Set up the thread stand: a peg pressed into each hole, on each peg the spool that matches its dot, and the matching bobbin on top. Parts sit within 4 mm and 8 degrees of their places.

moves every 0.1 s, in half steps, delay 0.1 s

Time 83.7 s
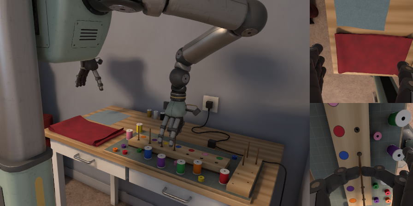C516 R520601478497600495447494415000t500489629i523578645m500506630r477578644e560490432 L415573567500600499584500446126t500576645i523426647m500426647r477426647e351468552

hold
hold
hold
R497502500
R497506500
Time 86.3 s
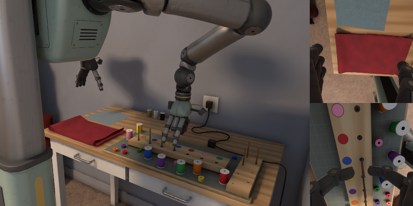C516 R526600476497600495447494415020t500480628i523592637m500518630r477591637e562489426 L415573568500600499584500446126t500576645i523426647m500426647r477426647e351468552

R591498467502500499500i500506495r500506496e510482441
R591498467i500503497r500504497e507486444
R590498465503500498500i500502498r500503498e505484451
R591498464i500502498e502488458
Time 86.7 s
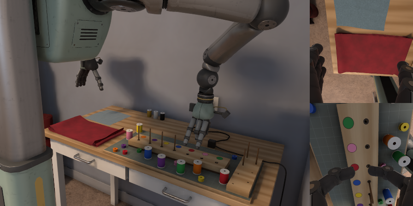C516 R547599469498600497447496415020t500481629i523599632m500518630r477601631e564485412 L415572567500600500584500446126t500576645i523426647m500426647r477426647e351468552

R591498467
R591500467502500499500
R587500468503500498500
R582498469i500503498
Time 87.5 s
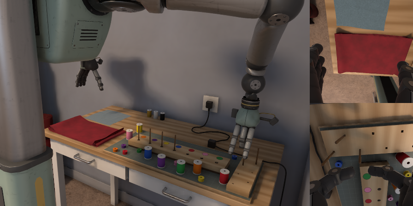C516 R582599456500600499447499415020t500481629i523600632m500518630r477603629e564483399 L415572567500600500584500446126t500576645i523426647m500426647r477426647e351468552

R499498498502500499500
Ri500501499
hold
hold
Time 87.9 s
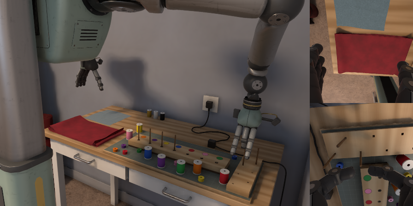C516 R583599456500600500447500415020t500481629i523602629m500518630r477603629e564483398 L415572567500600500584500446126t500576645i523426647m500426647r477426647e351468552

hold
R496498501
hold
hold
hold
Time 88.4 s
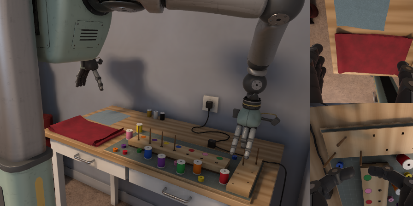C516 R582599456500600500447500415020t500481629i523602629m500518630r477603629e564483398 L415572567500600500584500446126t500576645i523426647m500426647r477426647e351468552

R499512498t500503500m500497501
R499526498t500505500m500495501
R497530500m500495500
R497526500t500504500m500495500
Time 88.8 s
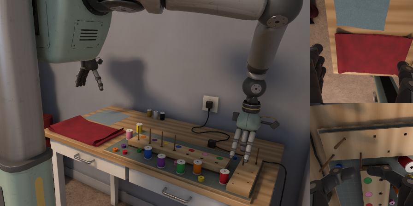C516 R582603456500600500447500415014t500483629i523602629m500515631r477603629e564484400 L415572567500600500584500446126t500576645i523426647m500426647r477426647e351468552

R499516498t500503500m500494500
R499504498t500503500m500495500
Rt500503500m500495500
Rt500504500m500494500
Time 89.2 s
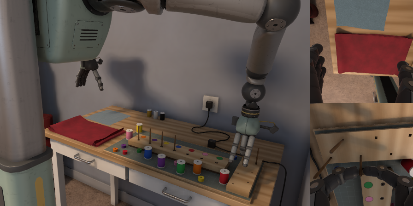C516 R582606456500600500447500415005t500487629i523602629m500510631r477603629e564486401 L415572567500600500584500446126t500576645i523426647m500426647r477426647e351468552

Rt500504500
R499496498t500503497i500499501m500494496
R499484498t500510492i500496503m500484487r500497502
R497468500t500516487i500494505m500475477r500494505
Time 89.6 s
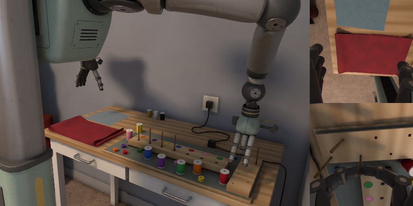C516 R582606456500600500447500415001t500489629i523602629m500507631r477602629e564486401 L415572567500600500584500446126t500576645i523426647m500426647r477426647e351468552

R497450500t500518486i500494505m500473476r500494505
R491440502t500518487i500494505m500472476r500494505e501470489
R453460509i500494505r500494505e501482494
R412484521i500493505r500493505e501498507
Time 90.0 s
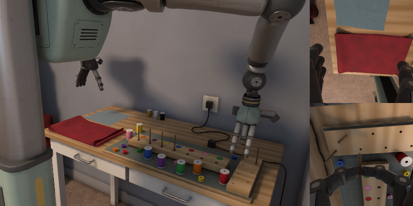C516 R581595457500600500447500415000t500490628i523595635m500507630r477596635e564481397 L415572567500600500584500446126t500576645i523426647m500426647r477426647e351468552

R394498524497500500500i500493504r500493505e503506526
R390500525497500502500i500493504
R392502524497500502500i500493504r500496503
R394502524497500502500i500493504
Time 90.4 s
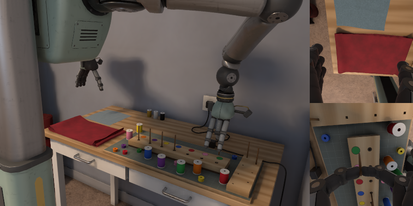C516 R558595462499600499447498415000t500490628i523587640m500507630r477589640e565482401 L415573567500600499584500446126t500576645i523426647m500426647r477426647e351468552

R392504524495500504500i500493504r500499500
R399504523495500504500i500493503r500501499
R422508518e494510563
R453510511498500501500e495508542
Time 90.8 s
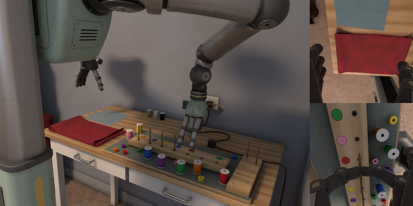C516 R535597468497600495447494415000t500490628i523579644m500506630r477585643e564485413 L415572567500600500584500446126t500576645i523426647m500426647r477426647e351468552

R478506504e498506520
R492502499
hold
hold
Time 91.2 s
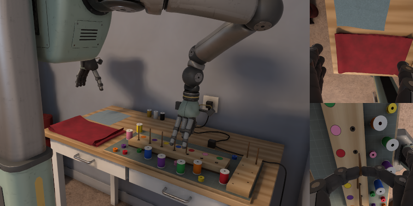C516 R530598469497600495447494415000t500490628i523577645m500506630r477584643e564486418 L415573567500600500584500446126t500576645i523426647m500426647r477426647e351468552

hold
hold
R502498499
R503498498
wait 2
